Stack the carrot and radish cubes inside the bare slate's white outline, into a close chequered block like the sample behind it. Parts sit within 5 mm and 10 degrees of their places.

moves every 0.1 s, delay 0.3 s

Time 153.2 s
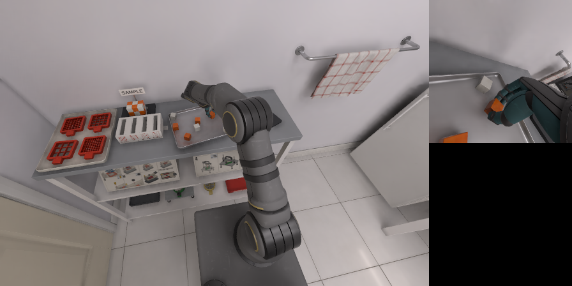C554 R498643397500600500567500575022t512521605i518555606m504555606e519566312

R501494500i500491498m500495499
R501482500i500491498
R504470501500496500500
R511462503500489500500
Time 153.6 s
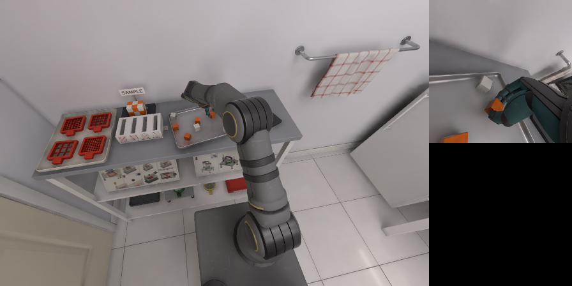C554 R498643397500600500567500575020t513523604i517555605m504555605e519566312

R522466505500480500500
R533475508500474500500
R541485508499470500500e536484485
R545490508499468500500
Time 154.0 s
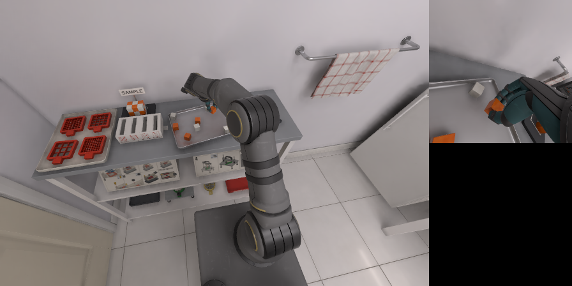C554 R500633398500600500561500579019t512523604i518554605m504555606e521563310

R546492506500467500500
R546493504500467500500
R546496502500468500500
R547500500500468500500
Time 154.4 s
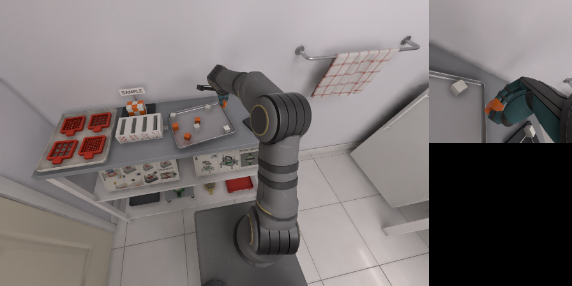C554 R513628400500600499530501595019t512523604i518554605m504555606e531557305

R547504498500467501500
R546507496500467501500
R546508494501467501500
R545509492501467501500e558530498
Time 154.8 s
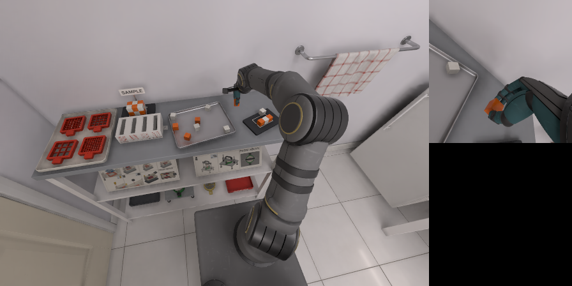C554 R528627401501600499493501600019t512523604i518554605m504555606e545556302

R543509491501472501500e550530497
R539508491500481500500e538524495
R529506492500490500500e522514495
R517504495e511506496
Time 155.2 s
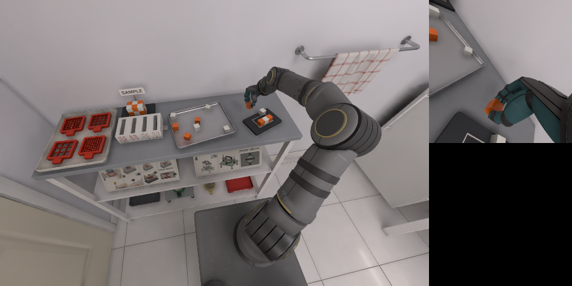C554 R543630399500600500456500590019t512523604i518554605m504555606e563563301

Re504502498
hold
hold
R500500500
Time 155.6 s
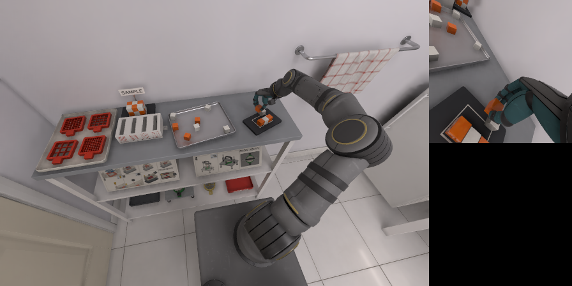C554 R553632396500600500445500584019t512523604i518554605m504555606e573569299

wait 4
R499500500
hold
hold
hold
R500506501
R500512501
R500516501500499501500
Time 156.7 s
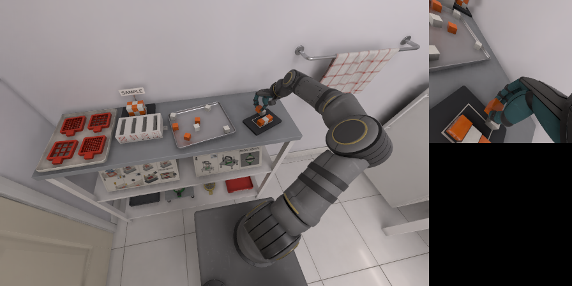C554 R553632396500600500445500584019t512523604i518554605m504555606e573569299

R501516501
R501514501
R502512501
R502510501
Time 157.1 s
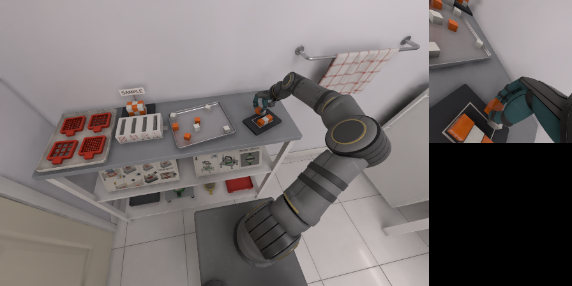C554 R553635396500600500445500583019t512523604i518554605m504555606e574570300

R502507501
R501504501
hold
hold
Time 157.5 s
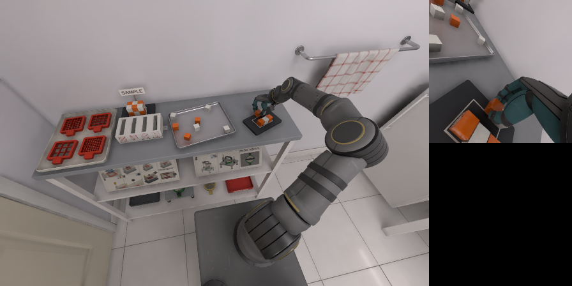C554 R553640397499600500444499583019t512523604i518554605m504555606e575572301

Rt501510497i500494498m500497498
Rt500503499i500498499m500499499
Rt500499500i500501500m500501500
Rt500499500i500501500m500501500
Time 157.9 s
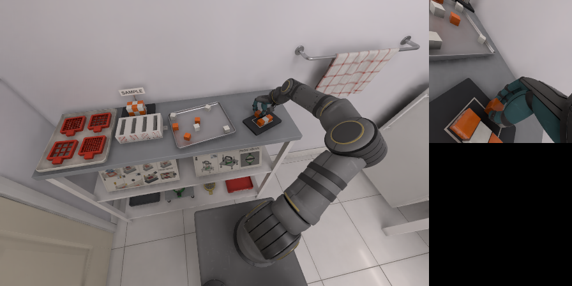C554 R553641397499600500444499583019t512522604i518554605m504555605e575573301

Rt500498500i500502500m500502500
Rt500498500i500503500m500503500
Rt500496500i500504500m500504500
Rt500497500i500504500m500504500
Rt500499500
hold
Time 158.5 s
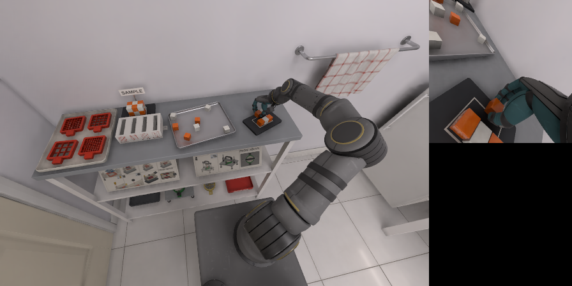C554 R553641397499600500444499583025t512519604i518557605m503557605e575573301

R500498500
R499488500
R497476499500498500500
R485469496500490500500
R470468492500480500500
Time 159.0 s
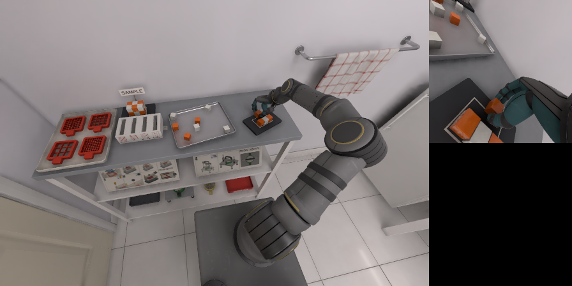C554 R553641397499600500444499583030t512518604i518561605m503561605e575573301

R455474488500472500500
R447481486500469500500
R443488484500468500500
R442492483500468500500
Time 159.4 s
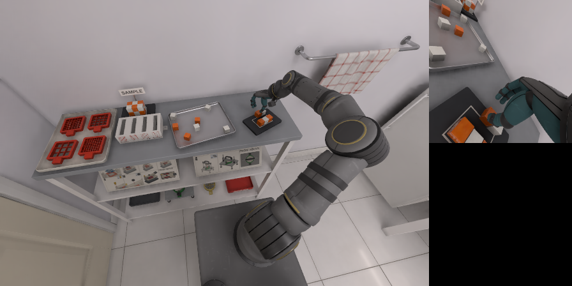C554 R549632396499600500437499578030t512518604i518561605m503561605e574571301

R441495483500468500500e491511519
R441497484500468500500
R441500484499468500500
R441503484499468500500
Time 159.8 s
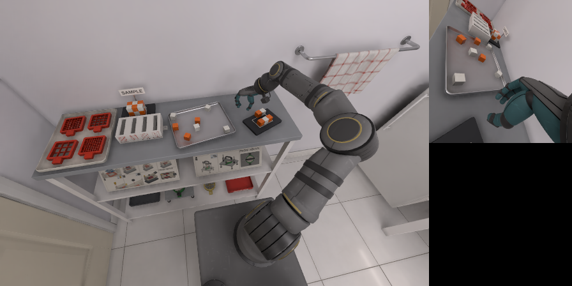C554 R531627390500600500413500549030t512518604i518561605m503561605e572572304

R441506483500468500500
R442508483500468500500
R443510483500468500500
R445512484500470500500
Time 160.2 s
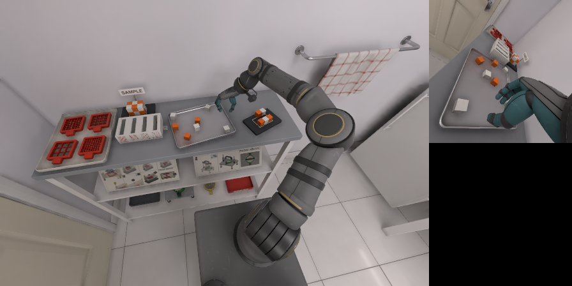C554 R511626385500600500401500514030t512518604i518561605m503561605e566576312

R452512487500478500500
R462509489500487500500
R476505493
hold
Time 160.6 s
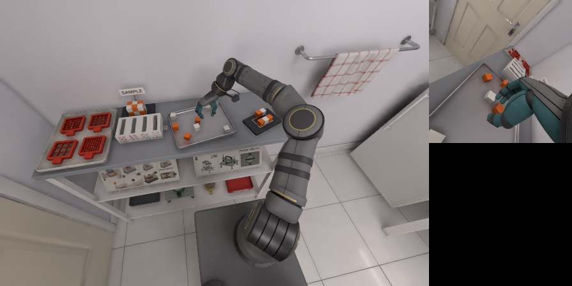C554 R491630379500600500403500476030t512518604i518561605m503561605e556581321

hold
hold
hold
hold
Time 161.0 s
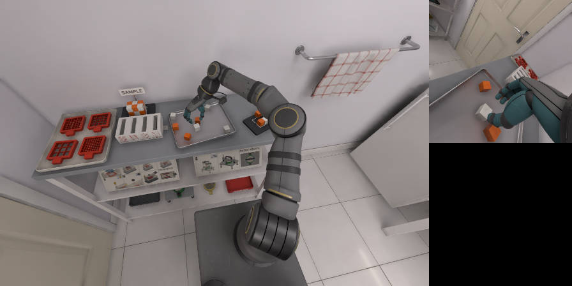C554 R481632376501600500406501465030t512518604i518561605m503561605e549583324

R500500500
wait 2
R501507500t500496500i500504500m500504500
R501515500500499501500
R502522501499498501500
R501523501
R501520500
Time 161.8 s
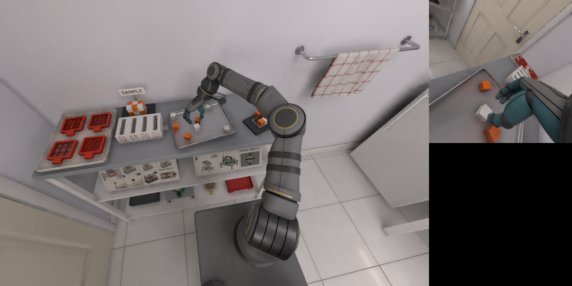C554 R481633376500600500406500465033t512517604i518562605m503562605e549583324

R500516500
hold
hold
R500501500
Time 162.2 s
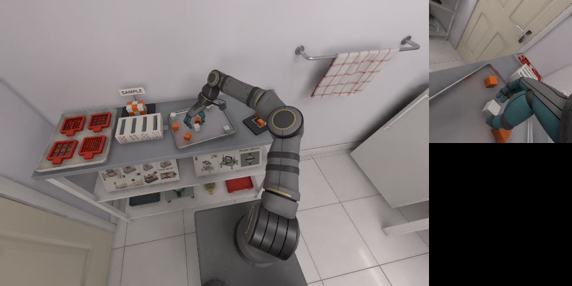C554 R481641376500600499407499464038t512514604i518564605m503565605e550587326

hold
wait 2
Rt501505500i500495500m500495500
hold
Ri500495500m500495500
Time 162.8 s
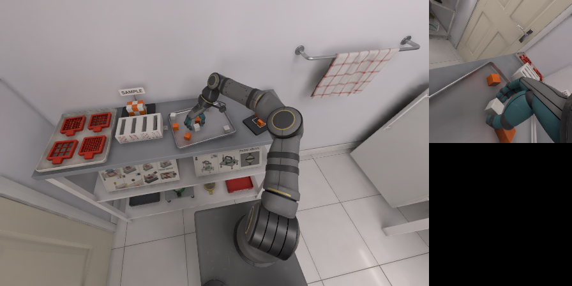C554 R481643376500600499407499464038t512514604i518564605m503565605e550588326

Rt500504500i500495500m500495500
Rt500504500i500495500m500495500
Ri500495500m500495500
Rt500504500i500495500m500495500
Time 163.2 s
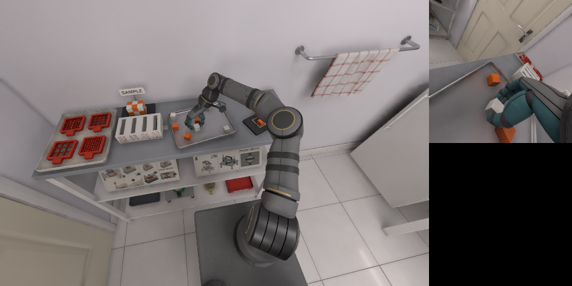C554 R481643376500600499407499464029t513518604i518560605m503560605e550588326

Rt500499500m500495500
Rt500502500i499498500m500499500
Rt500508498i499496498m500499499
Rt501514496i499494497m500498498
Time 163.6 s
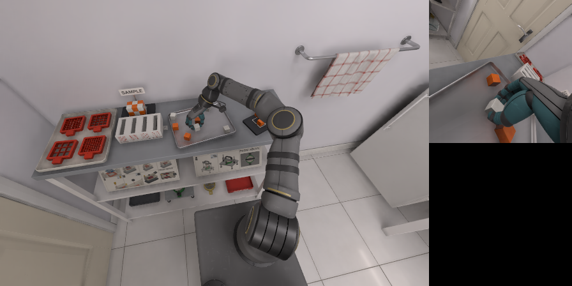C554 R481643376499600499407499464021t513521605i518555606m503555606e550588326

Rt501515496i500492497m500497498
R501493500i500491498m500495499
R501480500m500495499e501496498
R506468501500504500500
R516461504500512500500m500495498
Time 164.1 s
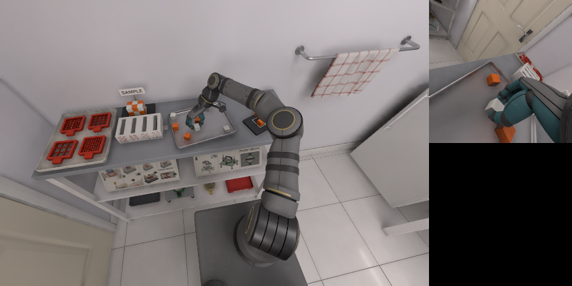C554 R481643376500600499407499464019t513523604i517554605m503554605e550588326

R529465507500521500500
R541474510500528500500
R550484511500532500500
R554490513500533500500
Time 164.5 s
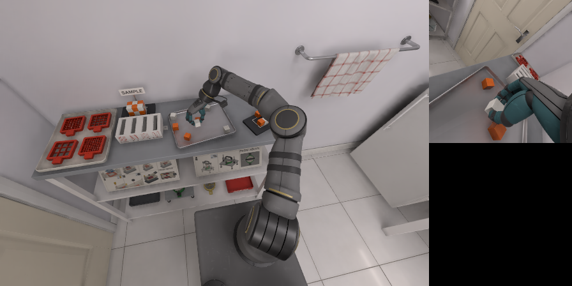C554 R483635377500600500405499468018t513523604i518553605m503554605e552584324

R555493513500533500500
R555495513500533499500
R555497513500533499500
R555500514500533499500
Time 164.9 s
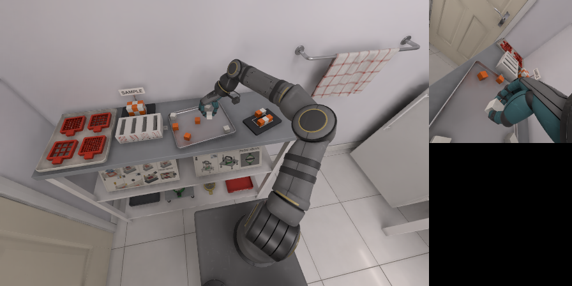C554 R498627381499600500400499502018t513523604i518553605m503554605e562576315

R555503514500533500500
R555507514500533500500e508489478
R554509513500533500500e505490481
R554511513500533499500e501490485
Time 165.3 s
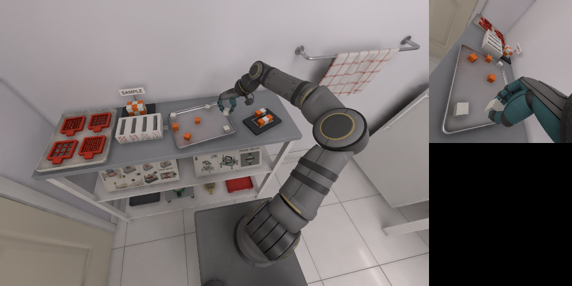C554 R516626385500600500409500540018t513523604i518553605m503554605e568569305

R550510512500528499500
R544510511500519499500
R532507508500510500500
R519505505
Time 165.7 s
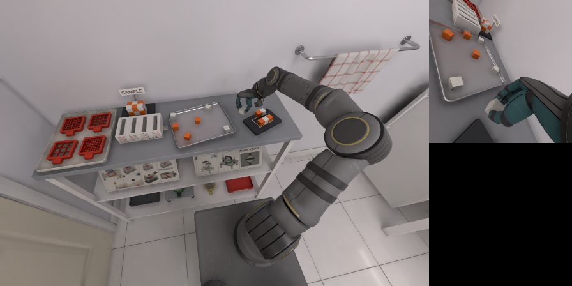C554 R535629390500600500431500572018t513523604i518553605m503554605e570566298

hold
hold
hold
hold
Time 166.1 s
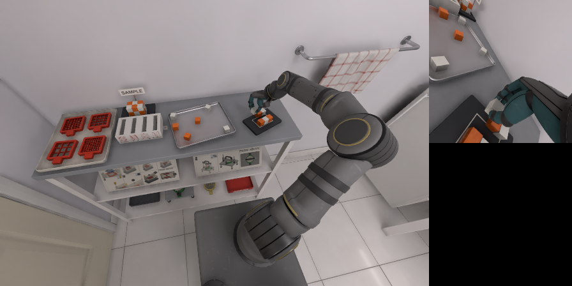C554 R547632393500600500445500583018t513523604i518553605m503554605e571566297

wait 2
R499506501501500500500
R499512501501499500500
R500516501501498500500
R500517501
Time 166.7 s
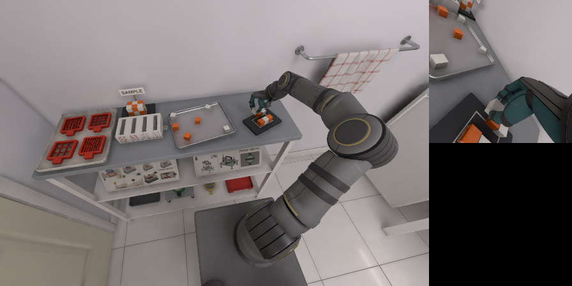C554 R548632393500600500445500583018t513523604i518553605m503554605e572566297

R501515501
R502513502
R502510501
R501507501
